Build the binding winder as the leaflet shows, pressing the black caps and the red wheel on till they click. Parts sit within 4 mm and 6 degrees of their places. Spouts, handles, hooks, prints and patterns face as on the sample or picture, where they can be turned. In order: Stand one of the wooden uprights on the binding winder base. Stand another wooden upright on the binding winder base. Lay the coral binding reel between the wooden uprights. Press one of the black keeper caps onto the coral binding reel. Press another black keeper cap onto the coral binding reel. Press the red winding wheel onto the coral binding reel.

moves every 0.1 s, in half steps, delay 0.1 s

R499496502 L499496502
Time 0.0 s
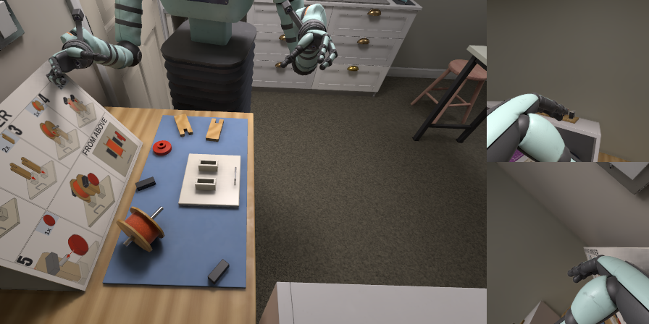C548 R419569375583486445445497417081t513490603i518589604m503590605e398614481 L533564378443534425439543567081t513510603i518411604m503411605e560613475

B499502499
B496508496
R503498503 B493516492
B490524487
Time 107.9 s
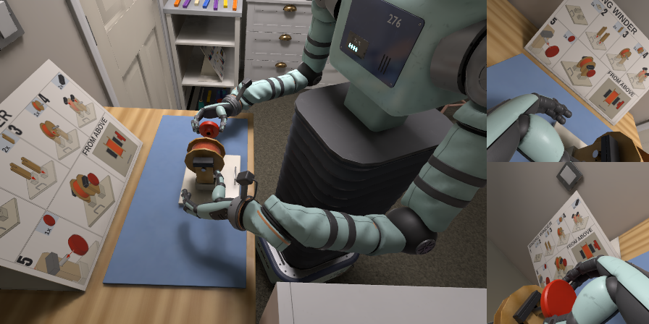C548 R482612378500501400400500500045t513510604i520568605m505568605e564618464 L482613334467521592580455539068t512501604i520421605m506421605e587614310

L501496502500500500500
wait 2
R502496501
Lt505497501i500497500
Lt526483500i500490498m500492500
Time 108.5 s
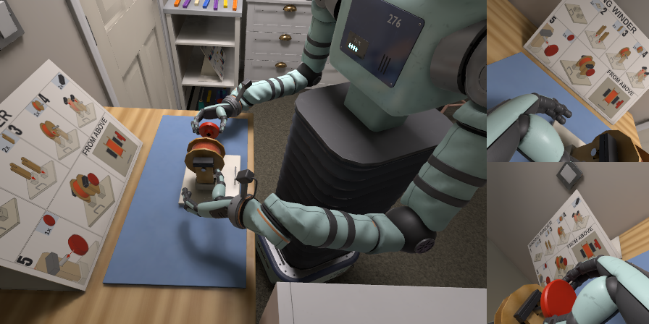C548 R482612377500501400400500500045t513510604i520568605m505568605e564618464 L482613334467521592580455539068t512501604i521421605m506421605e587614310

Lt545461490i501473489m499477498
Lt544441474i502466481m499465492
Lt519431461i501473482m498464484
Lt493443464i501485487m499473483
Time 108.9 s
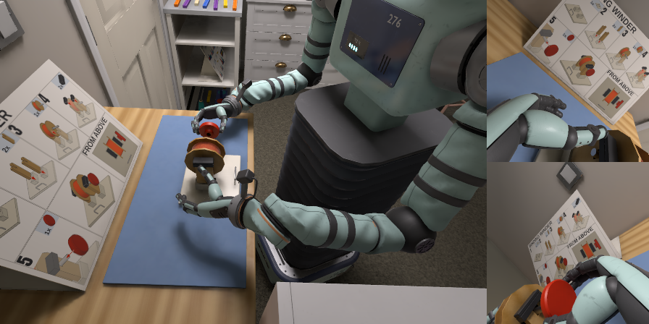C548 R482612377500501400400500500045t513510604i520568605m505568605e564618464 L482613334467521592580455539059t555470598i521397597m505400604e587614310

Li500494494m499485488
Lt487488494i499501501m500495496
Lt494503504i494519515m499518512
Lt494517510i491547523m499558516
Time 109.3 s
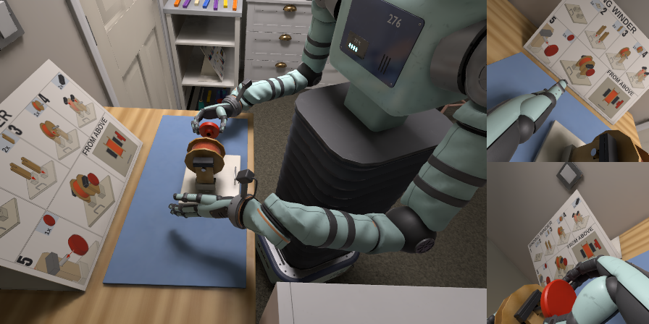C548 R482612377500501400400500500045t513510604i520568605m505568605e564618464 L482613334467521592580455539024t551414563i522383585m504373588e587614310

Lt487529511i494568517m501584489
Lt477537503i498560506m502570465
Rt501531492m500485496 Lt475534496i501536498m503536462
Lt482522495i501515497
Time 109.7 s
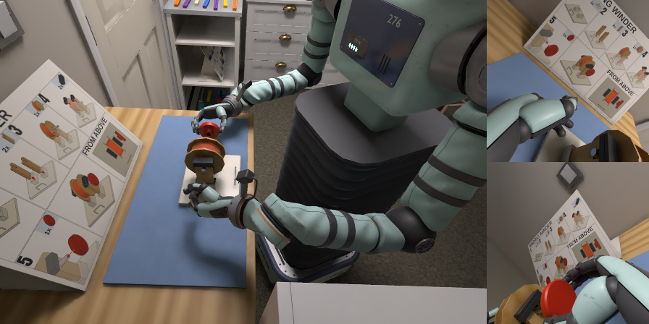C548 R482612377500501400400500500045t513510604i520568605m505568605e564618464 L482613334467521592580455539000t537439574i514444608m504455587e587614310

Lt489512496i500506498m500502493
Lt496504498i500504499m500500495
R501498498 L503498503i500501500
R503498495498500501500 L502498508t499502499i500501500
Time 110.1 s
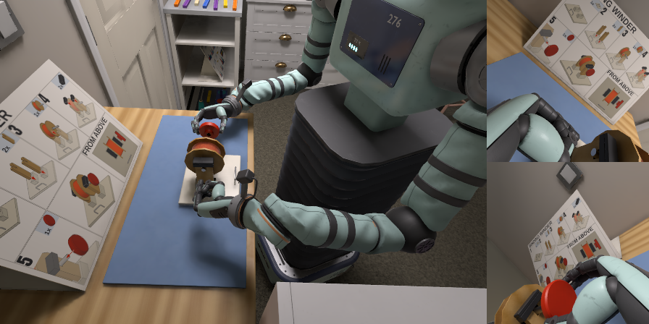C548 R482612377500501400400500500045t512510604i520568605m505568605e564618464 L482613334467521592580455539000t519461568i514460605m505464564e587614310

R502498491 L502496514i500501500
R501498487498500501500 L504496522i500501500
R502498485 L505496524
R502498487e491502496 L502496520i500499500
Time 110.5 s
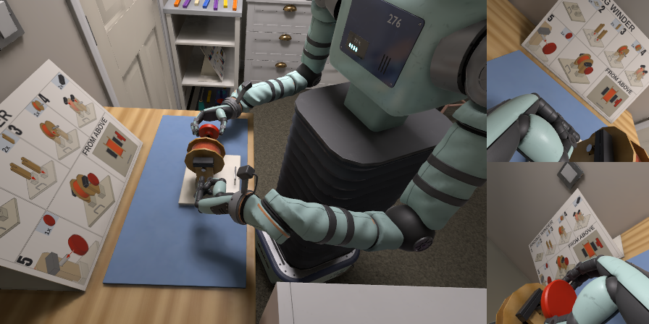C548 R482612375500499400400500500045t512510604i520568605m505568605e563619462 L482613337467521592580455539000t518463568i515461604m505463562e587615312

R503498489 L502498514
R501498489 L503498510
R501496489e487500499 Li500501500
R502496491e485498506 Li500501500
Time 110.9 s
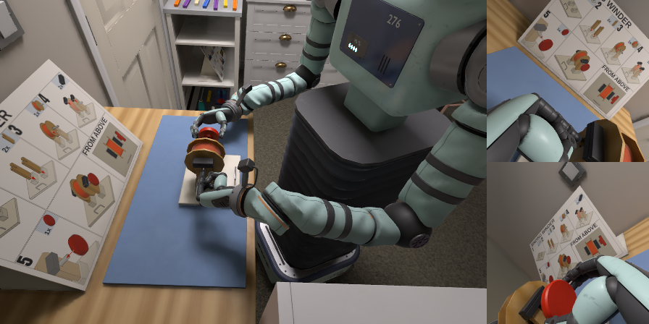C548 R482613372500499400400500500045t512510604i520568605m505568605e561619462 L482613340467521592580455539000t518463568i515460604m505463562e587615313

R501498496e490498503
Re496500501 Li500499500
Li500499500
hold
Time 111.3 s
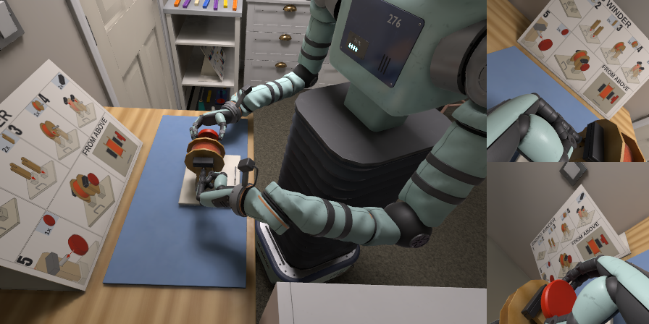C548 R482613371500499400400500500045t512510604i520568605m505568605e560619462 L482613340467521592580455539000t518463568i515461604m505463562e587615313

R502496499
Li500499500
hold
Li500499500
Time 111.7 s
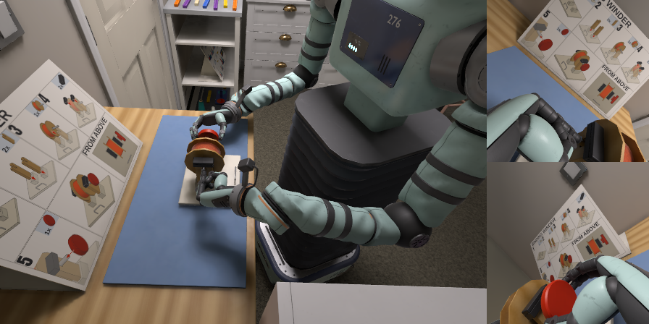C548 R482612371500499400400500500045t512510604i520568605m505568605e561619462 L482613340467521592580455539000t518464568i515463604m505463562e587615313

Li500499500
R501498504 Li500499500
Li500499500
hold
Li500499500
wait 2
R501496498 L501498502t500499500
R503496495 L499498504
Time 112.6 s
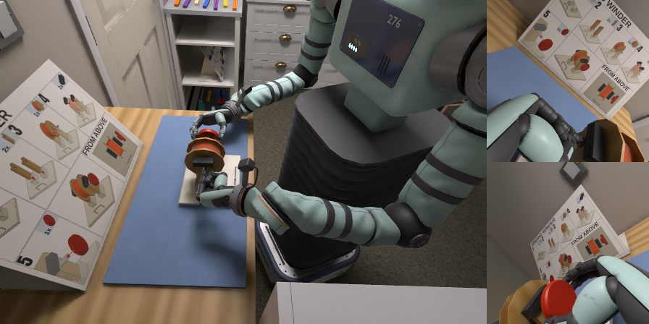C548 R482612371500499400400500500045t512510604i520568605m505568605e560619462 L482613340467521592580455539000t518464568i515463603m505463562e587615313

R502498491 L500498506
R501498489 L500500508
R502498487 L501500510
R502498485 L502498514i499498501
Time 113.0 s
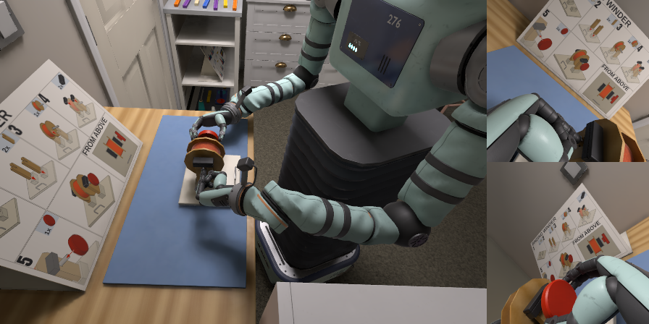C548 R482612370500499400400500500045t512510604i520567605m505568605e561619461 L482613341467521592580455539000t518464568i515464603m505463562e587615314

R503496482 L502498520
R503498480500498500500 L500500523i499498501e501500502
R503498480t503531492i499486498e497502482 L500500523i499497501e500498500
Re499502482 Li499496501e497500505
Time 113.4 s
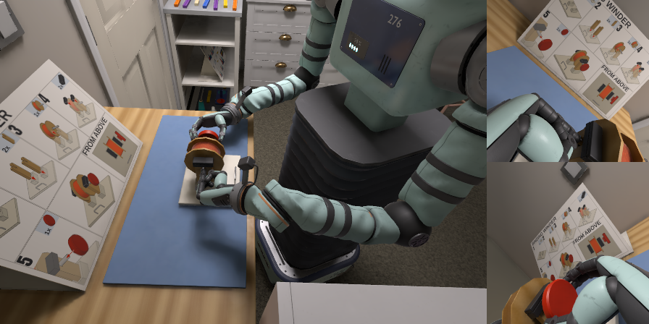C548 R482612369499499400400500501044t512510604i520567605m505567604e561619459 L482613341466520592580455540000t518463568i515462604m505463562e587615313

L498502523i499496501
Li499496501
Li499497501
R502498485 L499502519
R502498487 L499502517
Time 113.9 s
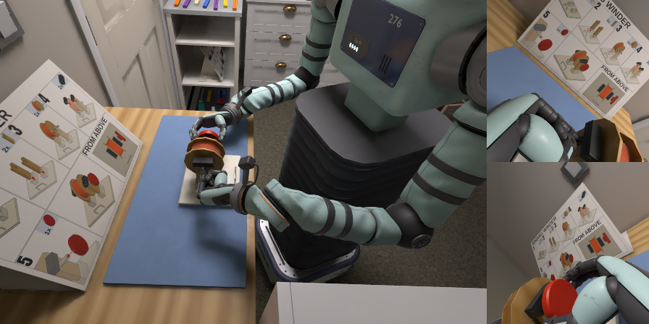C548 R482613369499499400400500501044t513510604i521567605m505567604e561619459 L482613341466520592580455540000t518463568i515461604m505463562e587615313

R502496493e489500505 L499502511i499495501
R503496497 L499502504
R502496501 L498500494
R504496505 L500498485i499494502
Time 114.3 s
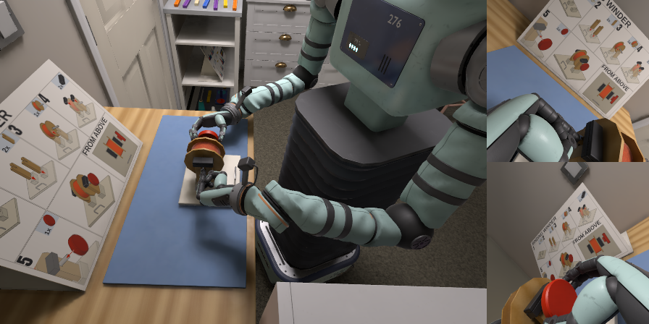C548 R482613369500499400400500500044t513510604i521567605m506567605e560619461 L482613341466520592580455539000t518463568i515461604m505463562e587615312

R502496508 L501496483i499496501
R502496508 L502496485i500499500
R504496505 L502496491i500503499
hold
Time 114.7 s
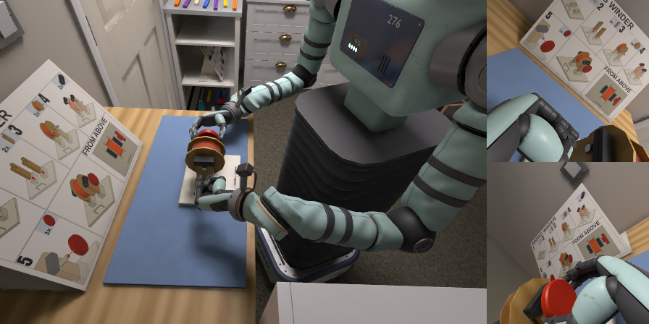C548 R482613370500499400400500500044t513510604i521567605m506567605e559619463 L482613337467520592580455539000t518463568i514458605m505463562e587614310

hold
Li500501500
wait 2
L503498503
hold
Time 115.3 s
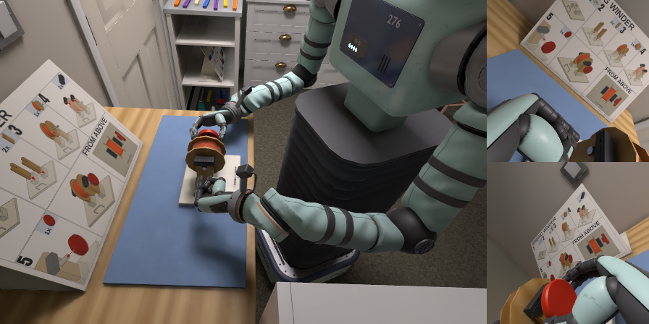C548 R482612370500499400400500500044t513510604i521567605m506567605e559619463 L482613337467521592580455539000t518463568i514460605m505463562e587614310

hold
hold
R501496498
R502496493
hold
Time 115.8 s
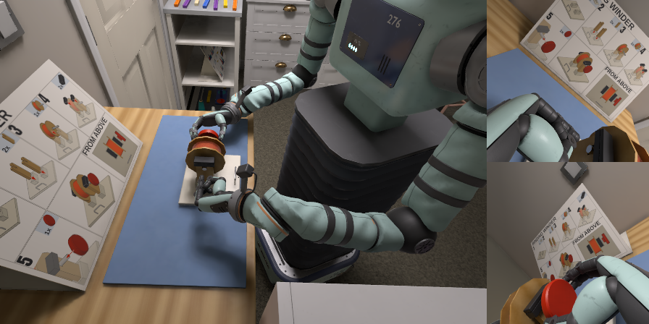C548 R482612369500499400400500500044t513510604i521567605m506567605e560619462 L482613337467521592580455539000t518463568i514460605m505463562e587614310

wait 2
Rt502516498i499493499m500492498
Rt501500500i500499500m500499500
Rt500499500i500501500m500501500
Rt500499500i500501500m500502500
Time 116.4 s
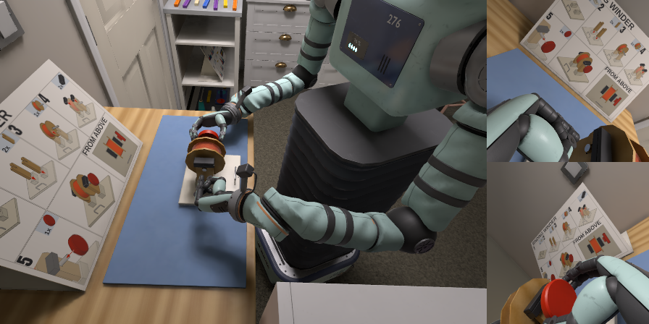C548 R482612369500499400400500500047t513508604i521568605m506568605e560619461 L482613337467521592580455539000t518463568i514460605m505463562e587614310

Rt500499500i500502500m500502500
Rt500498500i500503500m500503500
Rt500492500i500508500m500508500
Rt500495500i499506500m500507500
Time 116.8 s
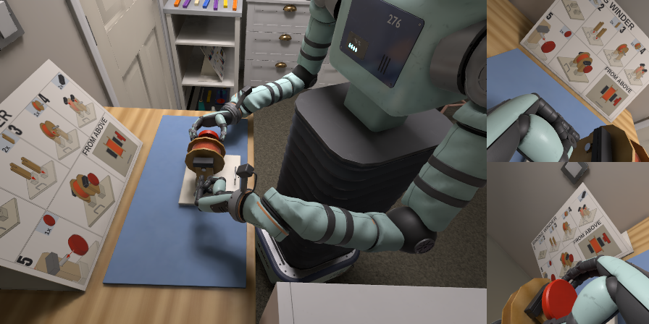C548 R482612369500499400400500500052t513506604i521571605m506571605e560619461 L482613337467521592580455539000t518463568i514460605m505463562e587614310

Rm500504500
hold
R501498504t500497500i500503500m500503500 L501494498
R501498512 L502492493
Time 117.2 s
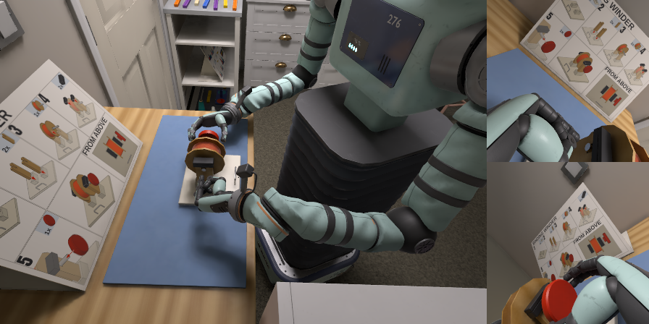C548 R482612370500499400400500500062t513502604i520576605m506577605e559619462 L482613337467521592580455539000t518463568i514460605m505463562e587614310

R501494525 L506486486
R501488541 L513474482
R503480553t500496500i500505500m500505500 L520460482
R503466560t500491499i500507500m500510500 L524450483
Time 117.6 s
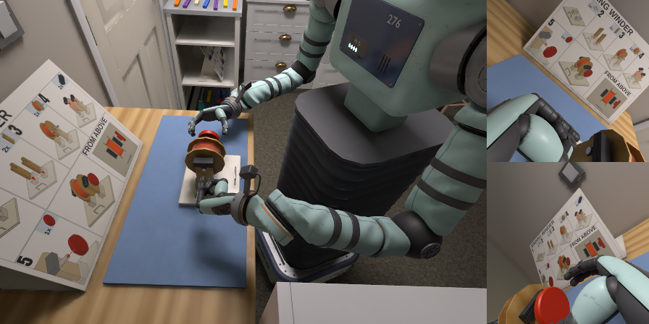C548 R482611376500499400400500500068t513499604i520579605m506579605e559617467 L484609334467521592580455539000t518463568i514460605m505463562e588613307

R503456560t500491499i499507500m500510500 L523450487
R503454555i499505499 L519458493
R503460545i500504499 L513472496
R500472529498500501500
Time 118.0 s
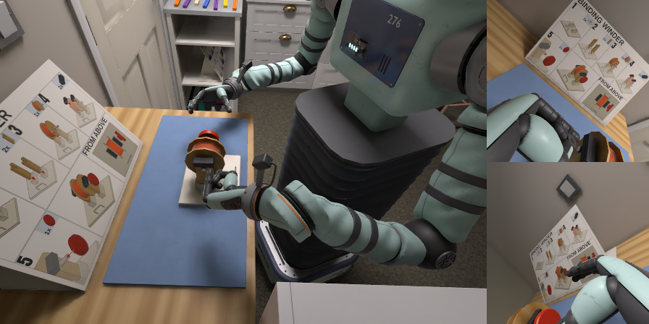C548 R482602389500500400400500500081t512490603i520587605m506589605e561614477 L488600331466521592580455539000t518463568i514460605m505463562e590611301

R500484515
R502492506
hold
hold
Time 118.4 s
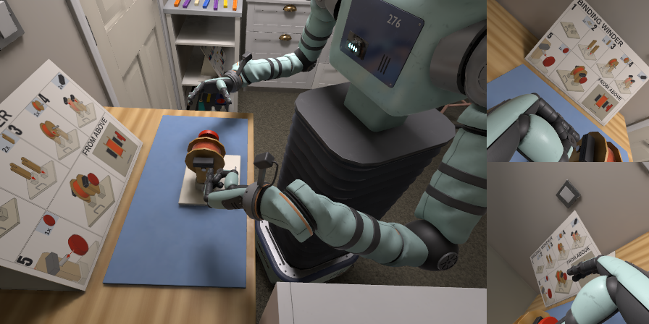C548 R482600392500499400400500500081t512489603i520590604m506590605e561612481 L488600331467521592580455539000t518463568i514460605m505463562e590611300

hold
hold
hold
hold
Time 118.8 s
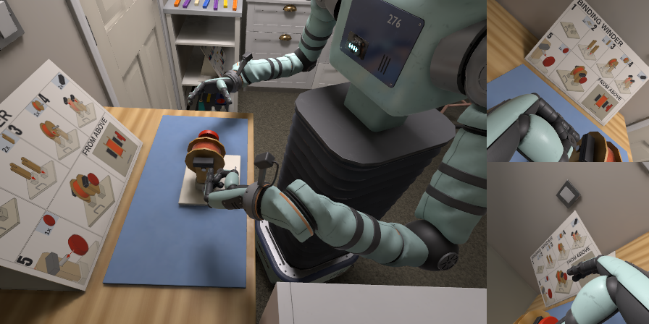C548 R482600392500499400400500500081t512489603i520590604m506590605e561612481 L488600331467521592580455539000t518463568i514460605m505463562e590611300

hold
R502496501
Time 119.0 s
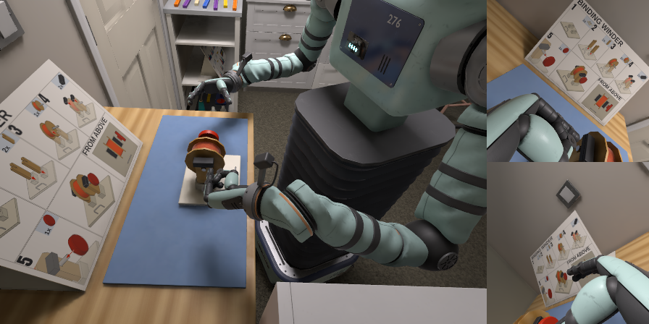C548 R482600392500499400400500500081t512489603i520590604m506590605e561612481 L488600331467521592580455539000t518463568i514460605m505463562e590611300

done
